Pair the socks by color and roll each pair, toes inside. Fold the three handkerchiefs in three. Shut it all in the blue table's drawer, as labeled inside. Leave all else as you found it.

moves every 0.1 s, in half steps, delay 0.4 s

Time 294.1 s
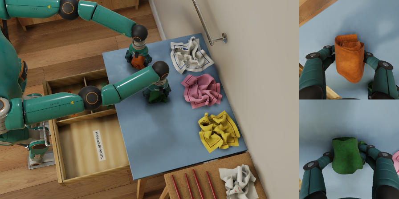C566 R523849409499600499595501530051t500462646i512531647m488531647e457784376 L502848454500600500597500475046t500534645i512470646m488472646e430773470

Rt500506500i500495500m500495500 Lt500498500
R498502499t500503500 Lt500500501i500501501m500501501
Lt500501501m500500501
hold
Rt500499501m500499501
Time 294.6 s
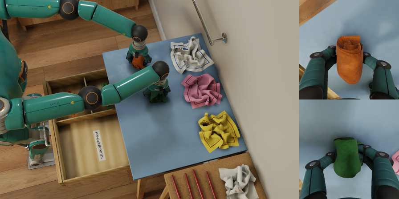C566 R523849409499600499595501530033t500471644i512521645m488522645e457784376 L502848454500600500597500475027t500525644i512480645m488482645e430774470

R500500500i500500501m500500501
Lt500501501
hold
R498502499
hold
hold
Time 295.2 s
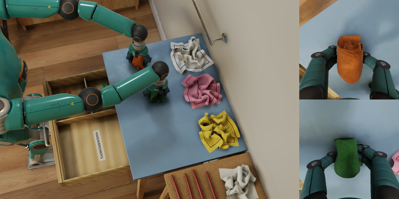C566 R522849409499600499595501530032t500471645i512519646m488520646e457785374 L502848454500600500597500475027t500526645i512481646m488482646e430773470

hold
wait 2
R498502499
hold
hold
R500500500
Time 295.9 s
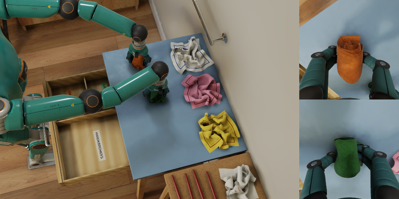C566 R522849409499600500595501530032t500470645i512519647m488520647e457785373 L502848454501600500597499475027t500526645i512480646m488482646e430773470

hold
hold
hold
hold
R500502500
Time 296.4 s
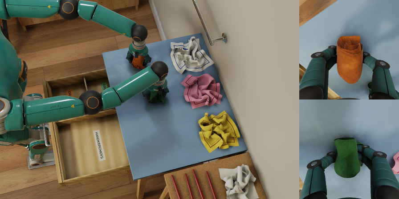C566 R522849409499600499595501530032t500470645i512519647m488520647e458786372 L502848454501600500597499475027t500526645i512480646m488482646e430773470

R498502499
hold
R500500500
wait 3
R500502500
hold
hold
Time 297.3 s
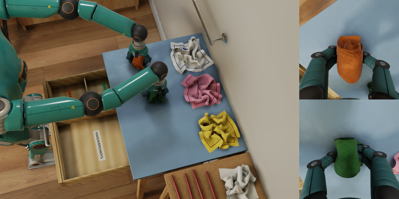C566 R521849408499600499595501530032t500470645i512519647m488520647e458786371 L502848454501600500597499475027t500526645i512480646m488482646e430773470

R500500500
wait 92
R500494500 L500494500
R498486499 L497482501
R496476498 L494466499
R492470498 L489458496
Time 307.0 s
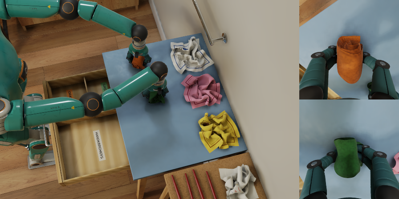C566 R521848408499600499595501530032t500470645i512519647m488520647e458787371 L502848454501600500597499475027t500526645i512480646m488482646e430773470

R490470497501500498500 L481460492500502500500
R490474497 L474470488500504500500
R491478495500496500500 L466478484500504500500
R488482498500488500500 L456480480499504502500
R484486496500486500500e505498475 L449482477499506502500e486450529
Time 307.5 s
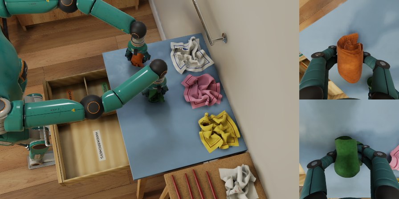C566 R520843408500600500595500530032t500471645i512519647m488520647e459786367 L500841454500600500597500475029t500527646i512481646m488482646e430767474

R481486497502486501500 L445486475500506500500e486450522
R480486496501486503500 L445490475500504500500
R478490495499484502500 L446494473499504502500
R478488495500484500500 L450496475499504502500
R475490495500486500500 L450500475500506500500
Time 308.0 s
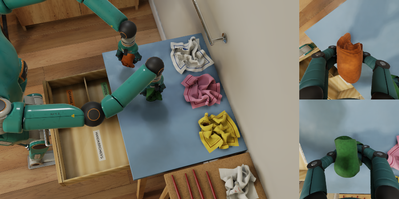C566 R517837407501600500592499539032t500471645i512519647m488520647e460786359 L487835448501600500595500470028t500527646i512481646m488482646e426751484

R476490494500486500500 L453500474500506500500
R475494495500486500500 L453500474499504502500
R476494494499486502500 L450502475499504502500
R476494494499484502500 L451502473500506500500
R476496494500484500500 L451502473
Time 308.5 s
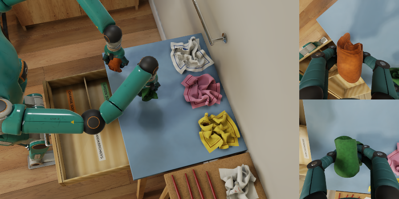C566 R510834406500600500586499551032t500471645i512519647m488520647e460788352 L472834441500600500594500466028t500527646i512481646m488482646e423744487

R477498492500486500500 L451504473499504502500
R477500492500486500500 L451504473499506502500e496480486
R480500491499486502500 L451504473e497482485
R481500492499486502500e499496481 L451504473500504500500e498482487
R481502494500484500500e499490477 L453508474500506500500
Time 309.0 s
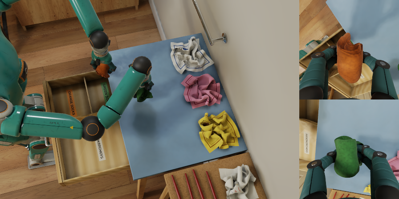C566 R504833404500600500578500563032t500471645i512519647m488520647e460790347 L459835434500600500592500462028t500527646i512481646m488482646e422739486

R481500492500484500500e499490477 L455506473500506500500
R480500491502486501500e500494479 L455506473500504500500
R480502491502486501500e498496478 L455506473499504502500
R481500492500486500500 L457508474499504502500
R481502492500486500500 L459514475498504499500
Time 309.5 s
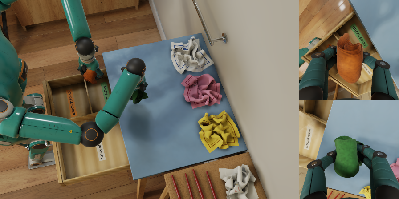C566 R499833402500600500568500573032t500471645i512519647m488520647e459789341 L446836427500600500590500457028t500527646i512481646m488482646e421734482

R480502491499486502500 L461518476500504500500
R480502491499484502500 L462522474500504500500
R481502492500484500500 L463528475500504500500
R482502490500486500500 L465536476500504500500
R482502490500486500500 L465540476
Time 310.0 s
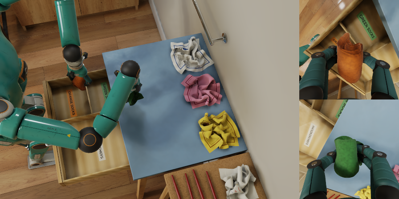C566 R493833400500600500558500582032t500471645i512519647m488520647e458788336 L434840421500600500589500454028t500527646i512481646m488482646e421733475

R484504491500486500500 L469538478499502502500
R486504492500490500500 L475532484499504502500
R489502494500492500500 L482524488
R493500496500494500500 L489516492
R496500498 L494508494
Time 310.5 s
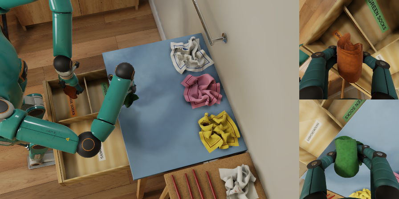C566 R489833398500600500547500588032t500471645i512519647m488520647e457789333 L426848415500600500588500452028t500527646i512481646m488482646e424735467

hold
hold
hold
hold
hold
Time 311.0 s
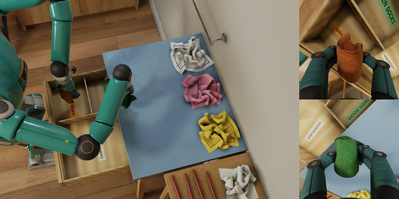C566 R487834397500600500542500591032t500471645i512519647m488520647e457789330 L422853413499600500587500450028t500527646i512481646m488482646e425739462

L503500499
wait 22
L504504497499500497500
L508510493
L513516489497500496500
L513522489497500496500e503512479
L510526490498500495500e503510479
L510526490497500494500e503514481
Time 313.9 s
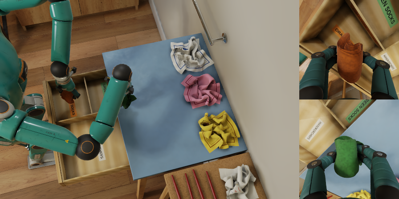C566 R487834397500600500542500591032t500471645i512519647m488520647e457790330 L423853412500600500587500450028t500527646i512481646m488482646e425739462

L507526492497500494500e505518487
L503526495e504514489
L499526497497500496500
L498524499
L494524503
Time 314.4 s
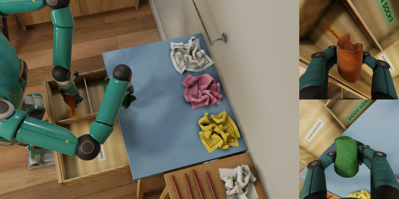C566 R487834397500600500542500591032t500471645i512519647m488520647e457790330 L426859409504600498587495451028t500527646i512481646m488482646e426743457

L486528508
L483526511501500503500
L483522511503500504500
L481520510503500506500
L481518510503500506500
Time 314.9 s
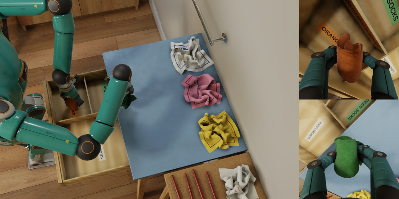C566 R487834397500600500542500591032t500471645i512519647m488520647e457790330 L425867409507600496587492451028t500527646i512481646m488482646e428749454

L484518509503500506500
L485516507
L490512506503500504500
L494508503
hold
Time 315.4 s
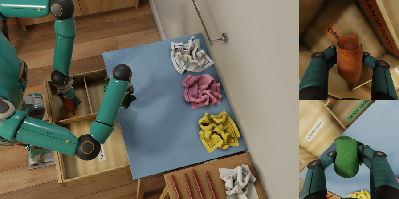C566 R487834397500600500542500591032t500471645i512519647m488520647e457790330 L420873412503600498587497450028t500527646i512481646m488482646e429754454

hold
L499500502
hold
hold
hold
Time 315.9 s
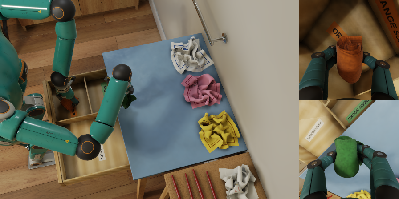C566 R487834397500600500542500591032t500471645i512519647m488520647e457790330 L418875413500600500587500450028t500527646i512481646m488482646e429755454

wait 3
Lt500506501i500493502m500492502
L501500498t500519501i500477502m500476502
Lt500528500i500466501m500466501
Lt500523499i500471499m500470499
Li500482498m500482498
hold
hold
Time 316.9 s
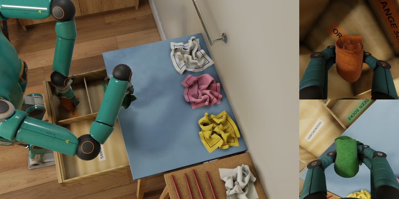C566 R487834397500600500542500591032t500471645i512519647m488520647e457790330 L418875413500600500587500450054t500539647i512467648m488468649e429755454

Lt500501500
hold
hold
hold
hold
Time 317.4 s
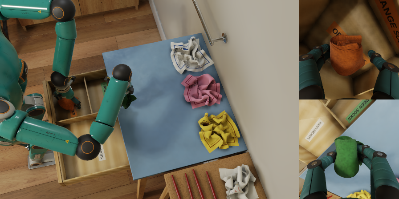C566 R487834397500600500542500591032t500471645i512519647m488520647e457790330 L418875413500600500587500450095t500557646i512444647m488444647e429756454

hold
L503500499e498496492
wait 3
L501500498
hold
L503500499
